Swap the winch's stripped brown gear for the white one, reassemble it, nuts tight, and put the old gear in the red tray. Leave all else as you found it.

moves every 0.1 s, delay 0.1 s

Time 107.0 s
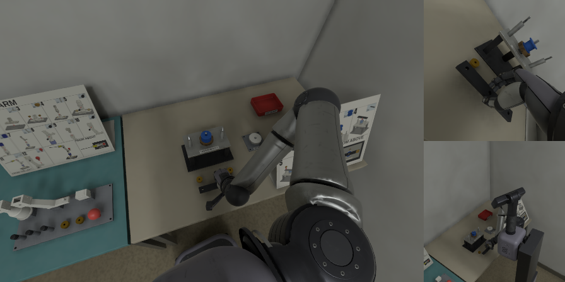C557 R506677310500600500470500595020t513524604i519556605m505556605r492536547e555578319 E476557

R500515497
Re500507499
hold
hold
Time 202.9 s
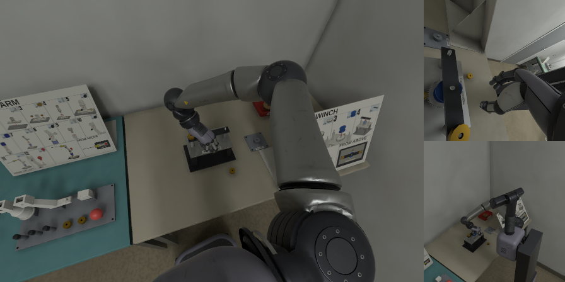C557 R495643334499600500587501451038t512514604i520564605m505564605r492534555e533563322 E476557

R523517487500425499500
R523517487500426500500
R523517487500426500500
R523518487500426500500e534491493
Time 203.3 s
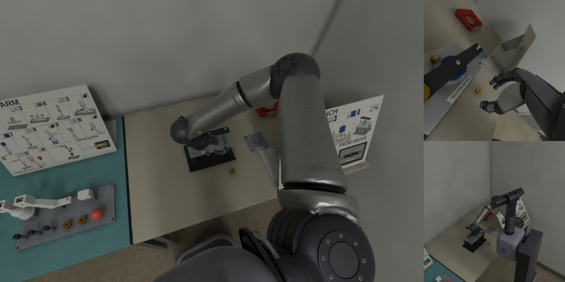C557 R503649331500600500595500532038t512514604i520564605m505564605r492534555e538558321 E476557

R524523488500429500500e537495493
R526533490500435500500e537506493
R527542493500449500500
R526548497500469500500
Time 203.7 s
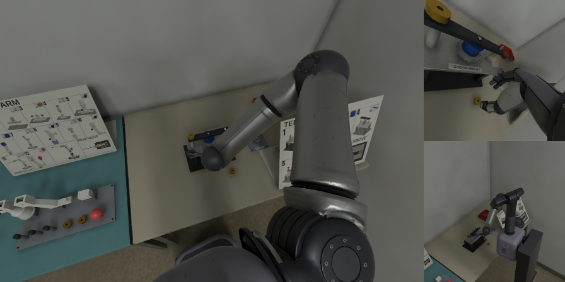C557 R511656328500600500544500590038t512514604i520564605m505564605r492534555e549557319 E476557

R523546501500485500500
R517538503
R512526503
R506514501
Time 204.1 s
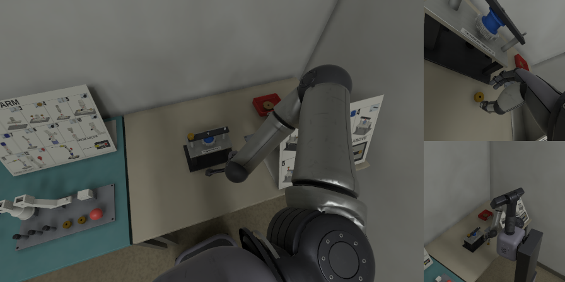C557 R519671327500600499517500598038t512514604i520564605m505564605r492534555e553564319 E476557

hold
hold
hold
hold
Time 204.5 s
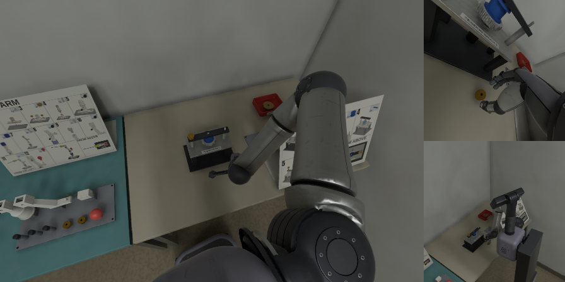C557 R520675328500600500517500598038t512514604i520564605m505564605r492534555e553567319 E476557

hold
hold
R499499500
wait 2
R499505501
R499511501
R499517501
R499519500
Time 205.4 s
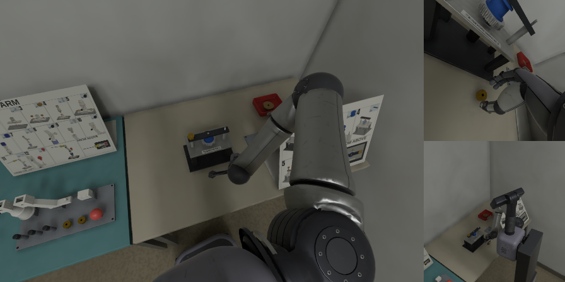C557 R520677328500600500517500598038t512514604i520564605m505564605r492534555e552568320 E476557

R499517500
R499514500
R499509499
hold
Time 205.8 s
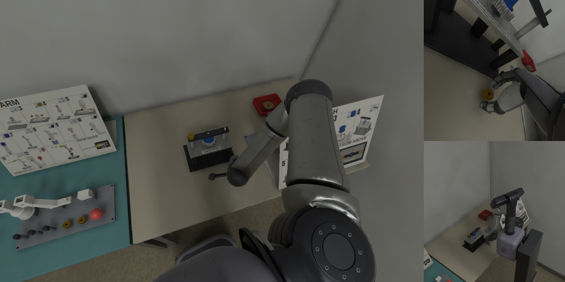C557 R520682329500600500517500598038t512514604i520564605m505564605r492534555e550573320 E476557

hold
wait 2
Rt500508500i500492500m500492500
Rt500512500i500488500m500489500
Rt500512500i500489500m500489500
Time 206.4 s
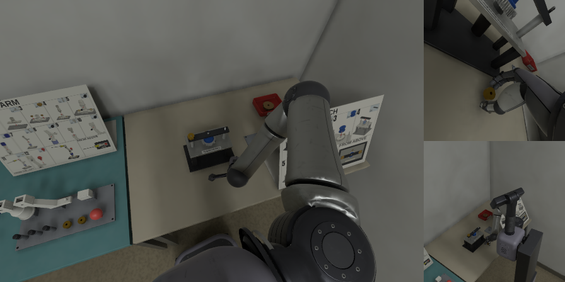C557 R520683328500600500517500598035t512515604i520563605m505563605r492534555e549574320 E476557

Rt501503500i500498500m500499500
Rt501508498i499497499m500498499r500500498
Rt502514495i499494497m500495497
R500497500t502516495i499492497m500493497r500500497
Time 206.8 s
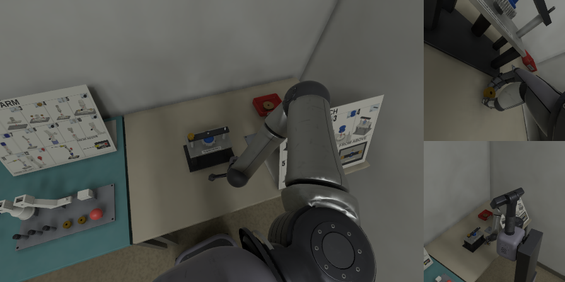C557 R520683328500600500517500598021t512523605i520556606m505556605r492534555e549574320 E476557

R500491500t501515495i499490497m500491497
R500486500r500500498
R500481499r500500498e510486497
R499483499r500500498
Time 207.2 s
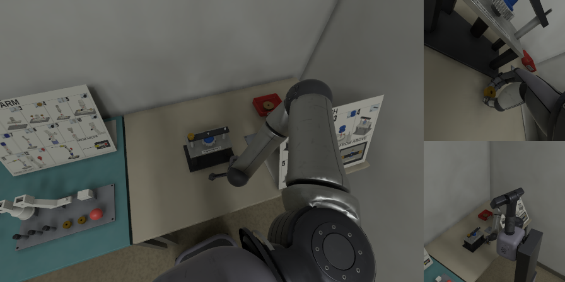C557 R520681328500600500517500598018t512524604i520555605m505555605r492534552e550572320 E476557

R499488499
Rm499493498r500500498
hold
hold
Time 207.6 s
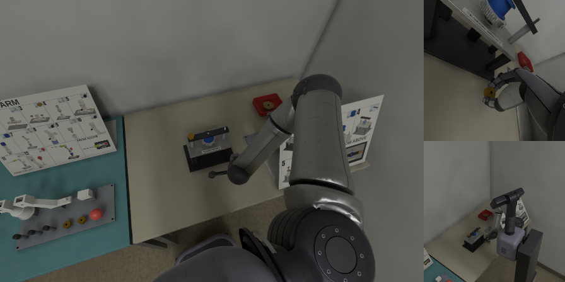C557 R520677328500600500517500598018t512524604i520555605m505554605r492534550e552569320 E476557

R500490499500499500500m500493497r500501498
R500480499500498500500
R500465499500496500500
R499453499500495500500
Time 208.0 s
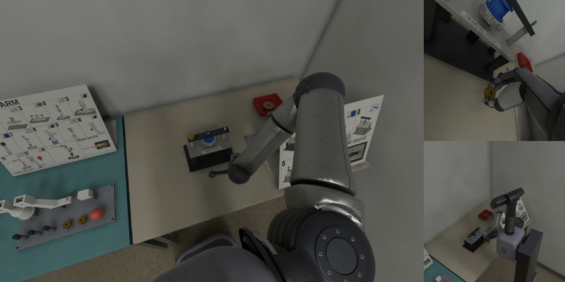C557 R520674328500600500517500599018t512524604i520555605m505554605r492535548e553567319 E476557

R497444505500494500500r500501499
R495441512500493500500e520448477
R492443523500493500500e512449476
R489448532500493500500e504452478
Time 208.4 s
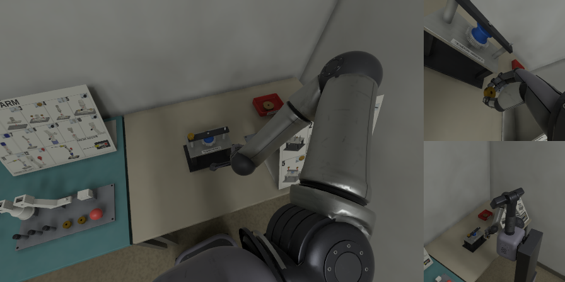C557 R520659330500600500510500599018t512524604i520555605m505554605r492536547e559552314 E476557

R486452540500493500500e494456481
R485457545500493500500e487462484
R484467548501494500500e481473491
R484479548501495500500e478485499
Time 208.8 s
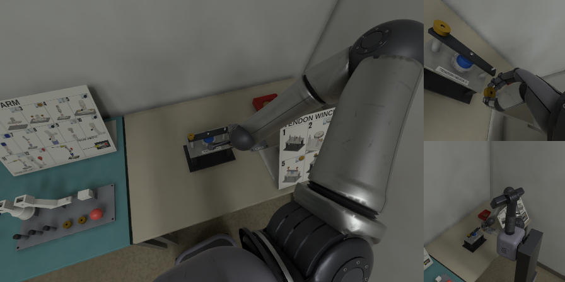C557 R517645340500600499504501600018t512524604i520555605m505554605r492536547e558538308 E476557

R487493539501496500500
R491503527
R495505514
hold
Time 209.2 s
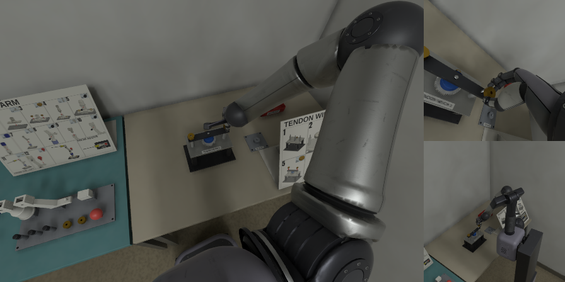C557 R512639355500600500498500600018t512524604i520555605m505554605r492536547e552535308 E476557

hold
R499500499
hold
hold
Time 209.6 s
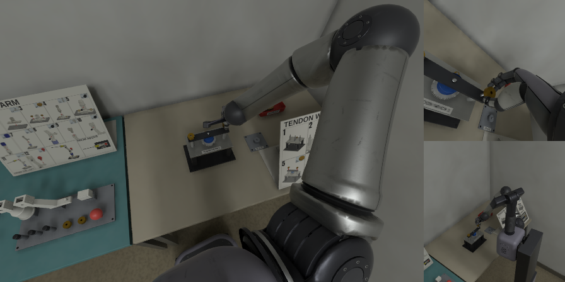C557 R512640357500600500497500600018t512524604i520555605m505554605r492536547e551536309 E476557

R499502499
R499505499
R499507499
R499507499
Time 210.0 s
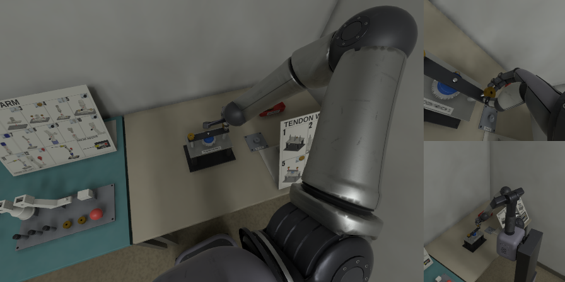C557 R512640357500600500497500600018t512524604i520555605m505554605r492536547e551537310 E476557

R499505499
hold
hold
hold
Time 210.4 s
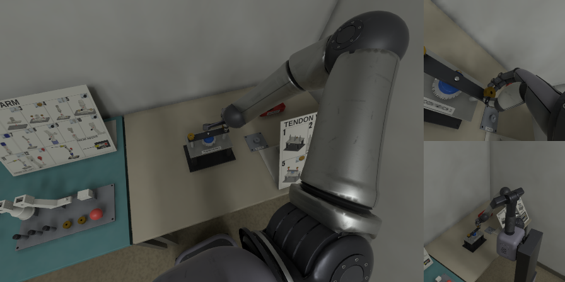C557 R511643356500600500497500600018t512524604i520555605m505554605r492536547e551538311 E476557

R499500500500501500500t503518494i498490497m500492496
R500502500500503500500t503519494i498489497
R500503500500506500500
R500503500500509500500t502520493m500492497
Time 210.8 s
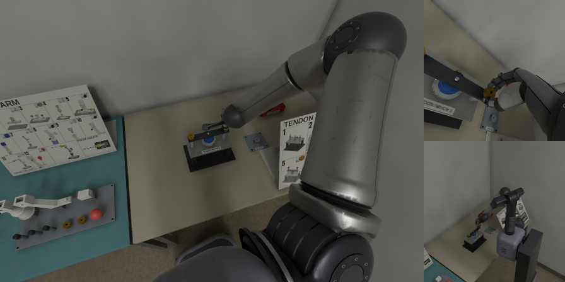C557 R511643357500600500499500600017t513524604i520554605m505553604r492536547e551539311 E476557

R499502500500515500500
R499501500500522500500
R499501500500538500500e476504508
R500501500500554500500
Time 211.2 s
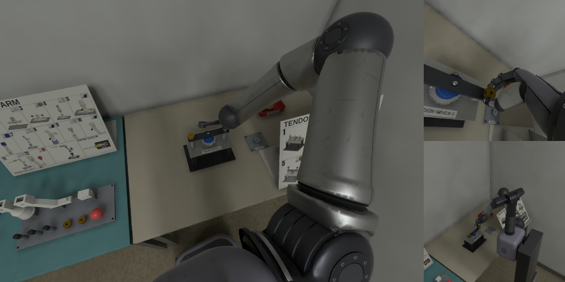C557 R511644357499600500513500599017t511524604i520554605m505554604r492536547e548539312 E476557

R500501500500566500500
R500501500499571499500
R500501499499573499500
R499501499499574500500t506521493i499492497m500493497
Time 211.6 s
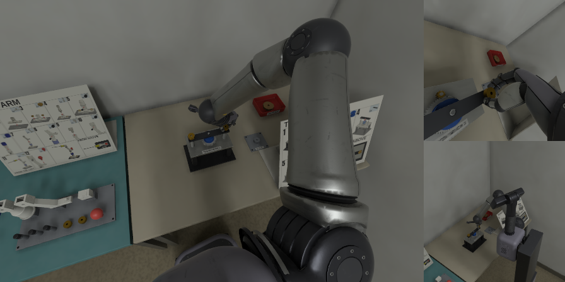C557 R512644357499600501576500565017t510523604i520553605m505553604r492536547e538543316 E476557

R499501498500574500500
R499501498500574500500
R499501498500573500500
R499501499499573500500
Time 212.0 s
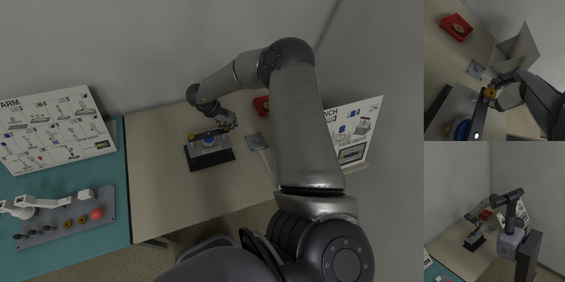C557 R512644357500600501599500489017t511523604i520553605m505553604r492536547e530551319 E476557

R499500499499573500500
R499501499499574500500
R499501499500574500500
R499501500500574500500
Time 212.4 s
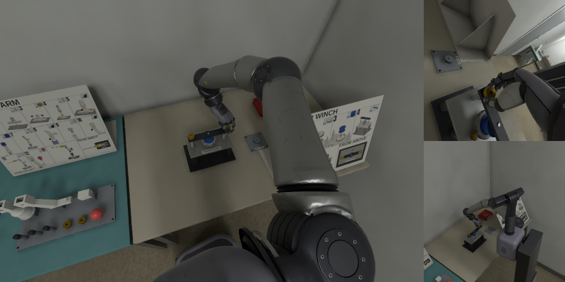C557 R512644356500600500569500427017t512524604i520554605m505553604r492536547e530561321 E476557

R499501500500574500500e538520500
R500501500500574501500e553518497
R500501500500574501500t504520493i498489496e564516492
R500500499500574501500
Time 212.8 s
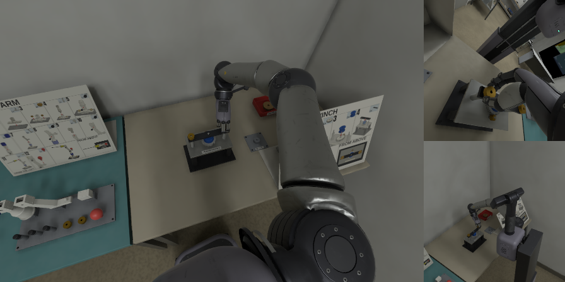C557 R511644357500600501494501400017t513524604i520554605m505553604r492536547e539568322 E476557

R500500500499574500500e567505480
R500500500499574500500
R500500500500574501500
R499500499500571501500
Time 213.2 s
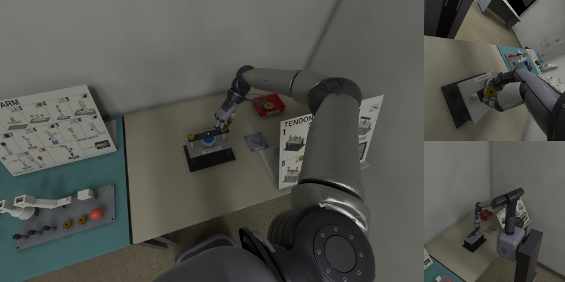C557 R511644357501600500424501435017t513524604i520554605m505553604r492536547e560569317 E476557

R499500499500552502500
hold
R498500499500512502500
hold
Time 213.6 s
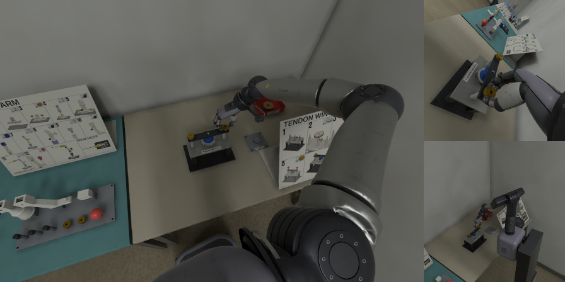C557 R511644357500600500400500494017t513524604i520554605m505553604r492536547e573567309 E476557

hold
hold
R499499498502497499500t502510497i499495499m500497499
R499497498503490499500t500499500i500499500m500499500
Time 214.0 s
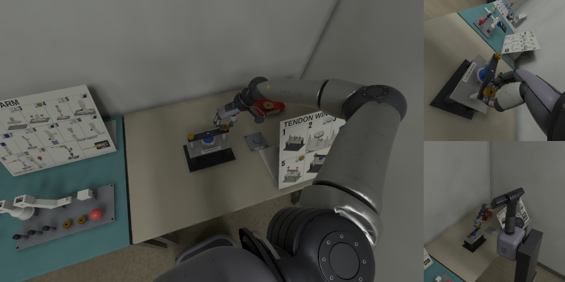C557 R511644357500600500400500496017t513524604i520554605m505553604r492536547e574567308 E476557

R499497498503471498500t500499500i500501500m500501500
R500498499501451498500t500498500i500503500m500503500
R500498499500436498500t500497500i500504500m500504500
R499499499499429498500t500492500i500508500m500508500r500499502
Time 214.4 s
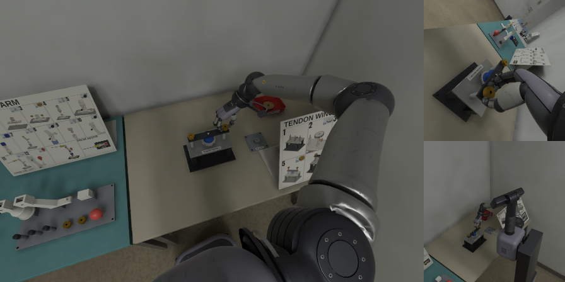C557 R511644357502600503407503463022t513522604i521557605m505556604r492536547e571567311 E476557

R498499499499427499500i500507500m500509500r500498505
R498499498499426498500i499505500m500507500r500498507
R498499498499426498500m500503500
R499498498499426498500r500500504
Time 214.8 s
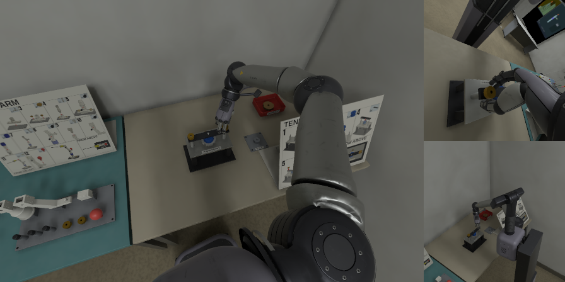C557 R511644357501600503453503412037t513515604i520564605m505564605r492534551e553570319 E476557

R499498499499427497500
R500498499500427497500
R500498500500426497500r500500501
R500498500500426497500
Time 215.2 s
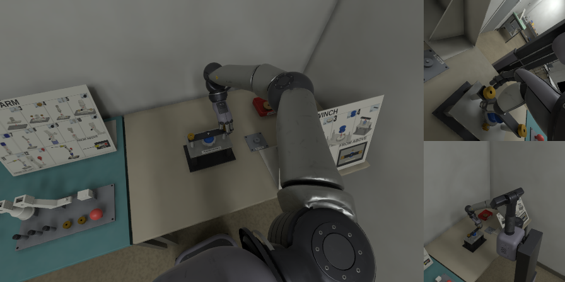C557 R511644356500600503542502409038t513514604i520565605m505565605r492534555e540570322 E476557

R500499499500426497500
R499499499500426498500
R499499499500426498500
R499498499499427498500
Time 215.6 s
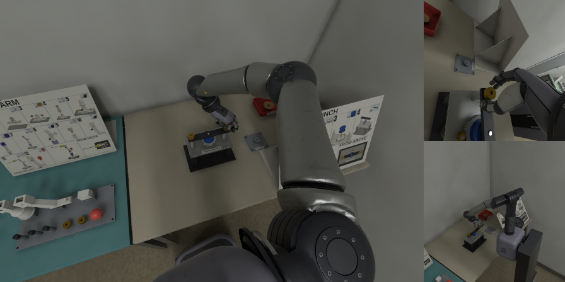C557 R512644357500600503595501470038t513514604i520565605m505565605r492534555e538563321 E476557

R499498498500427498500
R499499498500427497500
R499499498500427498500
R499499498500427498500
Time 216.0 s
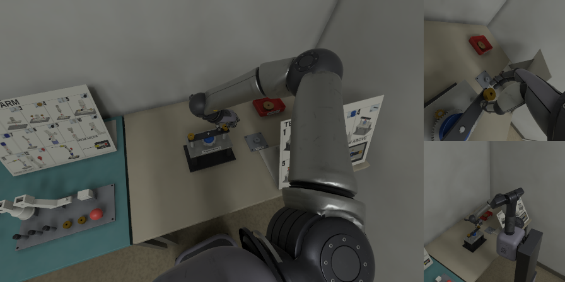C557 R512644357500600503587498549038t513514604i520565605m505565605r492534555e545556319 E476557

R499499498499427498500
R498499498499429498500
R498499498499442499500
R498500498498458500500
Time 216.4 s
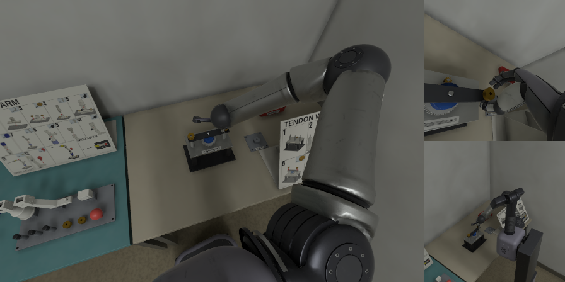C557 R511644357500600502526498597038t513514604i520565605m505565605r492534555e558551314 E476557

R499500499498476500500e519502491
hold
hold
hold
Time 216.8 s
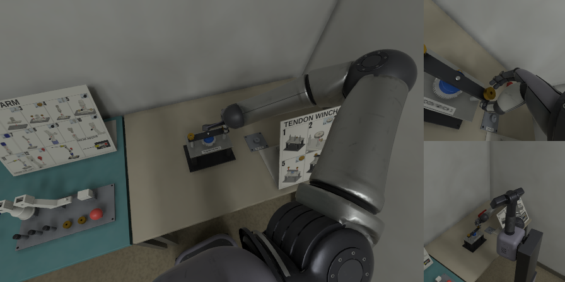C557 R511644357500600500497500600038t513514604i520565605m505565605r492534555e565551310 E476557

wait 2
R499499499500502500500t500508500i500492500m500493500
R499500499500503500500t500512500i500489500m500489500
R499500499500505500500i500488500m500489500
R500500499500505500500t500501500i500499500m500500501
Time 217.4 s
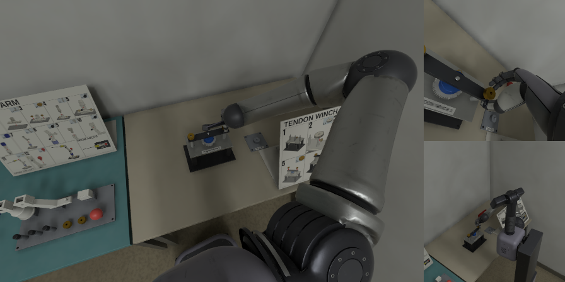C557 R511644357500600500498500600027t513519604i520559605m505560605r492534555e565551310 E476557

R500499500500506500500t501506498i500500499m500501499r500500499
R500499500500511500500t502514496i499496498m500497498r500500497
R499499500500529500500t502519494i499493498m500493497
R499499501500549500500i499493498
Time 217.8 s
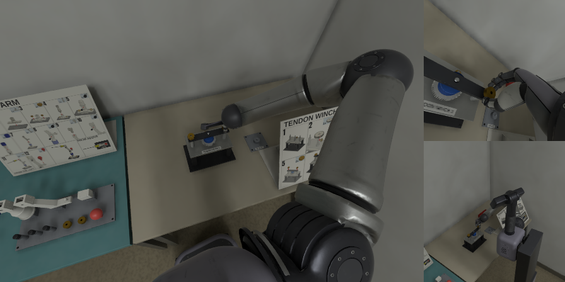C557 R511644356500600499505501600021t513523604i520555605m505556604r492534554e564551311 E476557

R499499501500565500500t502519494i499491498m499492498r500500498
R500499501501573499500i499491498r500500498
R500499500501575499500t502520494r500500498
R500499499500576499500t503520493r500500498
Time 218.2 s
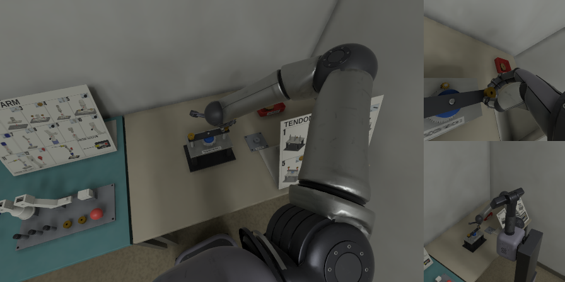C557 R512644357499600499561501579018t512523604i520553605m505554604r492534551e552552317 E476557

R500499499500576499500t503521493r500500498
R500499498500576500500r500500498
R499499498500575500500
R499499498500575500500
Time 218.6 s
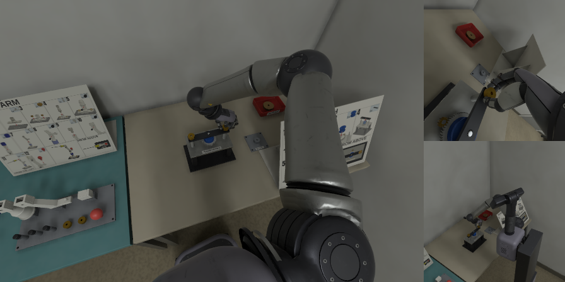C557 R512644357500600501600500508017t511523604i520552605m505554604r492534549e540558320 E476557

R499499498499575500500t504520493r500501499
R499499498499575500500
R499499498500575500500
R499499498500575500500
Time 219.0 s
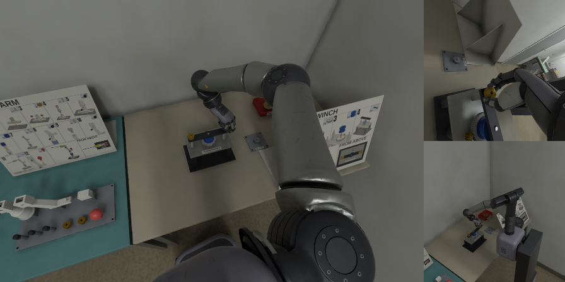C557 R512644357500600500572500431017t512524604i520553605m505555605r492535548e535566322 E476557

R499499499500575500500t503519494m500492497r499501499
R499499499500575500500t502516495i498493497m500493497
R499499499500575500500t502512496i499494498m500495498
R499499499500575500500
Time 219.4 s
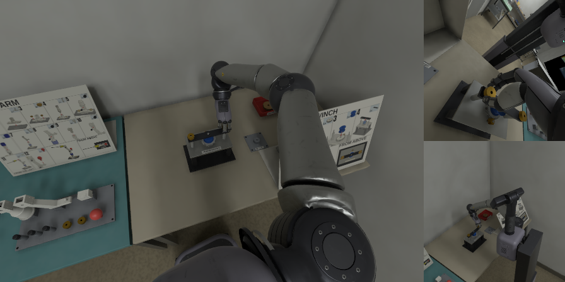C557 R511644357500600501498501400017t513524604i520554605m505555605r491536547e542571321 E476557

R499499499500575501500
R499499499500575501500t501512497
R499499499500575501500t500512497
R498499500499571501500
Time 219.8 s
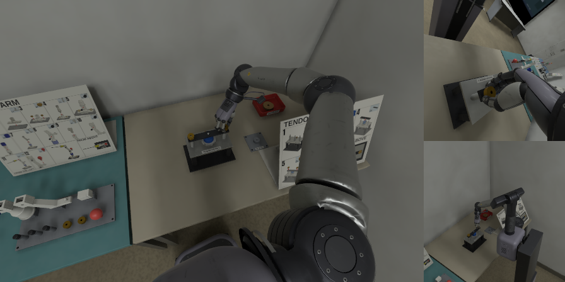C557 R511644357501600501425501434018t514524604i520554605m505555604r491536547e560568317 E476557

R498498500499552502500t500515496i498493498m500494498
R498498500500530502500t501517494i498492497m500493497
Rt502519493i498491497m500492496
Rt501513496i499494498m500495498
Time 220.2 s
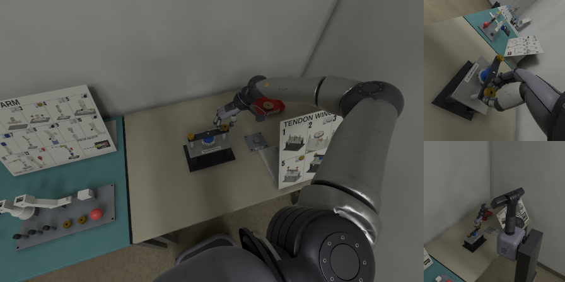C557 R511644357500600500400500492018t513524604i520554605m505555604r491536547e573565309 E476557

Rt501515495i499494498m500494498
Rt501517495i499493498m500493498
R498499500500498500500t501509498i499496499m500496499
R499498500501494499500t500501500i499500500m500500499
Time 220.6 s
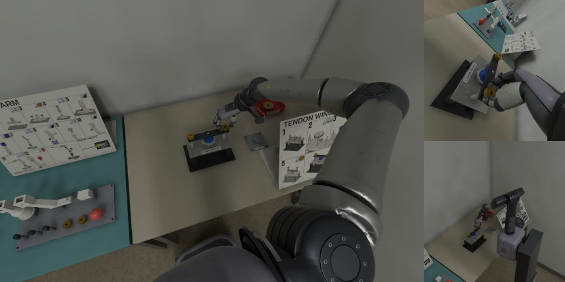C557 R511644356500600500400500496018t513524604i520554605m505555604r491536547e574565309 E476557

R499499500501481499500t500499500i500502500m500502500
R499499500502460499500t500498500i500503500m500503500
R499499500501442499500t500497500i500503500m500504500
R499499500500431499500t499493500i500507500m500507500r500499502
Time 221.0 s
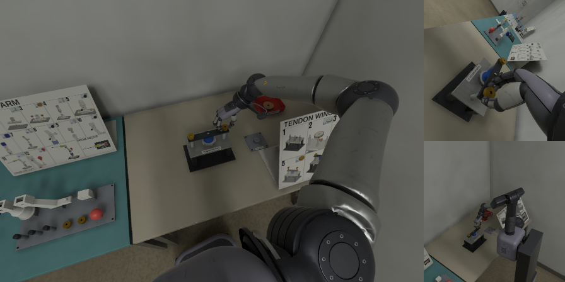C557 R511644357501600501404501471023t513521604i520556605m505557604r491536547e571566311 E476557

R498499499499428499500t499493500i500508500r500499504
R498499499499427499500i500507500m500505501r500500505
R498499498499426499500i500503500r501499505
R499499498499426499500r501499504
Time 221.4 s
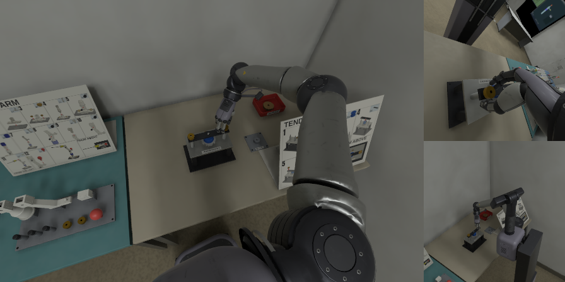C557 R511644357500600502453502412037t512515604i520565605m505564605r491535551e554569319 E476557

R499499498500426498500r500499503
R500499499500426498500
R500498499500426498500r500500501
R500498499500426498500r500500501
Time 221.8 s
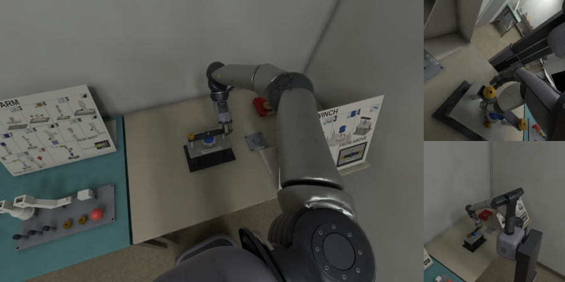C557 R511644356500600502533502406038t512514604i520565605m505564605r491534555e540570322 E476557

R500498499500426498500
R500499500500426498500
R500499499500427499500
R499499499500427499500
